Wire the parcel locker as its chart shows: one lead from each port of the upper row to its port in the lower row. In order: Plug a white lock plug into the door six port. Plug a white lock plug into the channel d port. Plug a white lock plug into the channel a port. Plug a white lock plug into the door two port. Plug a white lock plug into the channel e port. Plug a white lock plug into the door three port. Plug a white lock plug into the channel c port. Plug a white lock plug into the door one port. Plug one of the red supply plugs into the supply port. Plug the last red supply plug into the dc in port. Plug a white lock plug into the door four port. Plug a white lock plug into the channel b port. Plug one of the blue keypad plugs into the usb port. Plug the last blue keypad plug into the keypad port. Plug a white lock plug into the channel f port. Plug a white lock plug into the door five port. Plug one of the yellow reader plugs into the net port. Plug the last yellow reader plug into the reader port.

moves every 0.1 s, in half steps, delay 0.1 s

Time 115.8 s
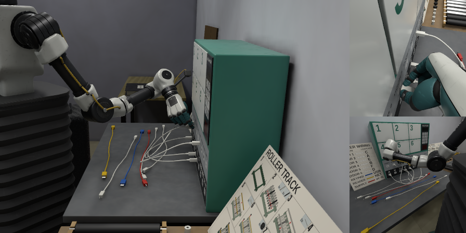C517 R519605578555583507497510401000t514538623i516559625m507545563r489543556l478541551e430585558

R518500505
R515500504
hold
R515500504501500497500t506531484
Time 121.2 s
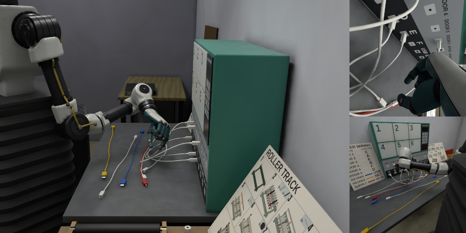C517 R481622552477579444592499461011t515528624i515566625m506543574r490540566l479539559e409596539

R477564484487508506500
R489540495
R496512501500502500500
hold
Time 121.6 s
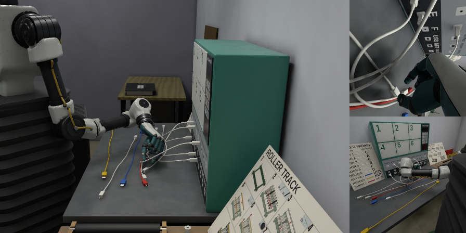C517 R478631549472575441590500457011t515528624i515566625m506543574r490540566l479539559e406597540

hold
R492510488500502500500i500499500
R487524477500504500500t500505499i501495499m500500499
R487532477500504500500t500502500i500497500m500501500
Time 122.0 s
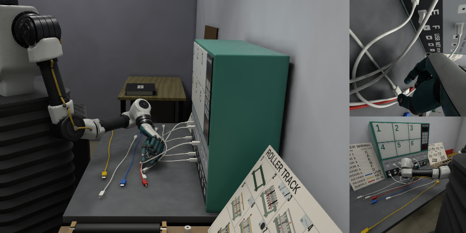C517 R477634547471576441590500456009t515530624i515564625m506543574r490540566l479539559e406597537

R493528490t500505499i500494499
R496518498t500497500i500501500m500500501
Rt501504499i501495498m500500499r500500499l500500499
Rt503497502i500502501m500500501r500500501l500499500
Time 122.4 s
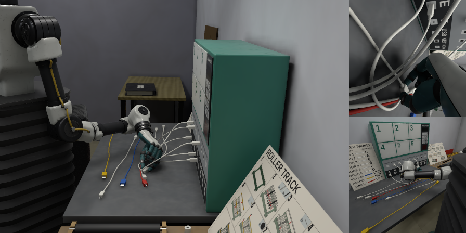C517 R476638546471576441589500455004t513533623i516562625m506544574r490540566l479539559e405597537

Rr500500501l500500501
Rt503498501i499502500m500500501
Rt503497501i499501500
R496500501500496500500t503503501i500495500
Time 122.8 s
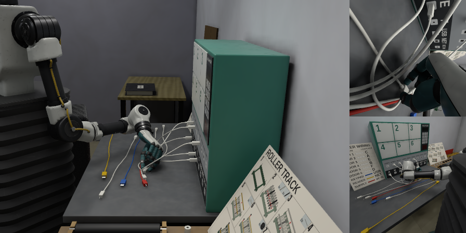C517 R476638546471576442589500455005t512533624i515562625m506544575r490540566l478539560e405597537

R496500501500484500500i501497501l500500499
R494500499500476500500t503504500i501495500
Rt503506500i500500499
Rt503505499i501494499m500500499r500500499
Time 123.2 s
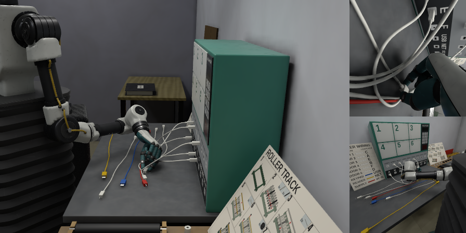C517 R476638546477576439594500465002t513535625i516561626m506544575r490540566l478539559e402597534

Rt503509497i501490497m500500497r500500498l501500498
Rt503512496i502485496r500500497
Rt503513496i502485495m500500497r500500497l501501497
Rt504513496m500500497r500500497
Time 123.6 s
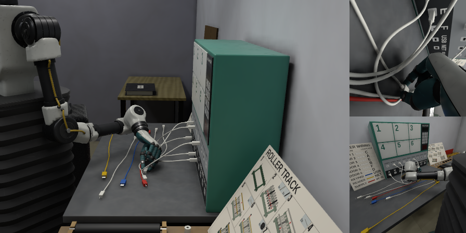C517 R476638546477576439594500465000t512536624i516559626m506544572r490540564l479539557e402597534

Rm500500497r500500497l501500498
Rm500500497r500500497l500500498
hold
Rm500500497r500501497l500500498
hold
R496488501t504517495i503483494m500500497r500501497l500501498
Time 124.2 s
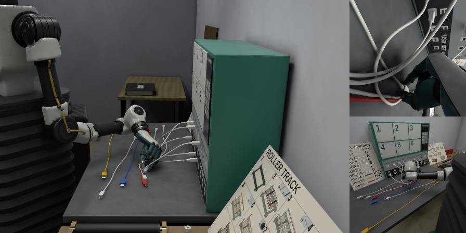C517 R476638546477576439594500465000t512536624i516559626m506544567r490541559l479540553e402597534

R496462501500498500500t505520493i504480492m500500497l500501498
R497436499502494499500t504518494i503482493r500501498
R494428499504484499500t503512496i501487495m500501498l500501499
R491438497507476500500t503509497i500490496r500501499l500501499
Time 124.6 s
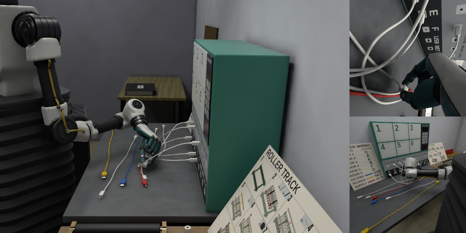C517 R476628545481577439596500471000t513536624i516559626m506544564r490542557l478541551e401597531

R489456495509470499500t503510497i502489497r500501499
R496466501509468499500
R509464513506468498500
R524458525502468499500
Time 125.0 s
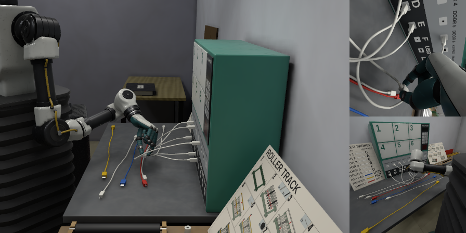C517 R476620546495580441600501493001t514536625i517559626m506545563r490542556l478542551e397596524

R533458533497468502500
R534464535492468506500
R527476532487470506500
R519486524487476506500
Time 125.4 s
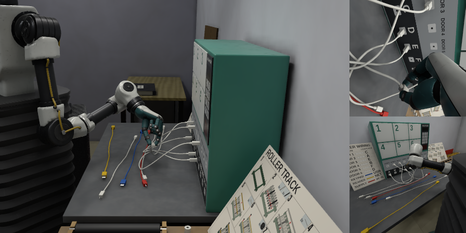C517 R483613552506577437599504515001t514536625i517559626m506545563r490542556l478542551e401597527

R507492514
R502496506498496501500
R498498501
hold
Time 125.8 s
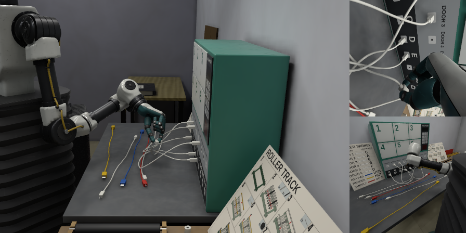C517 R484612553509575435598507521001t514536625i517559626m506545563r490542556l478542551e401597529

hold
hold
B500500501
B500500510
B500500524
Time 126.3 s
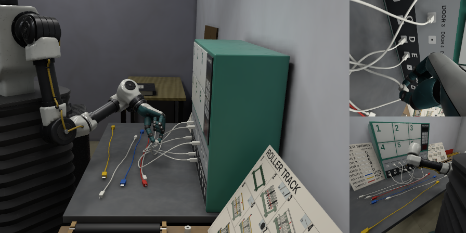C517 R484612555509575435597506522001t514536625i517559626m506545563r490542556l478542551e402597529

B500500534
B500500532
B500500519
hold
